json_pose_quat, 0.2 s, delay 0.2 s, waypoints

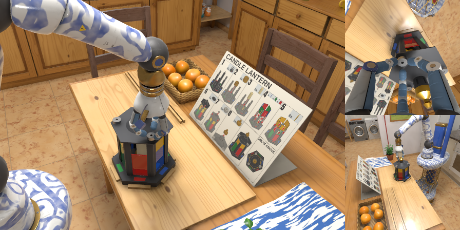R 453 -112 217, 7 9 -99, 10 99 10, 25, tips 0 -20 146, 18 11 146, -18 11 146. Base. Camera -13 -537 763, 63 48 -61, 62 -78 3
{"arm": {"position": [0.453, -0.112, 0.217], "rotation": [0.032, 0.051, 0.997, 0.047], "gripper": 0.025, "thumb": [0.000, -0.020, 0.146], "index": [0.018, 0.011, 0.146], "middle": [-0.018, 0.011, 0.146]}, "base": [0.000, 0.000, 0.000]}

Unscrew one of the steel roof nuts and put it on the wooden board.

{"arm": {"rotation": [-0.004, 0.470, 0.881, 0.060], "gripper": 0.027, "thumb": [0.000, -0.022, 0.147], "index": [0.018, 0.011, 0.147]}}
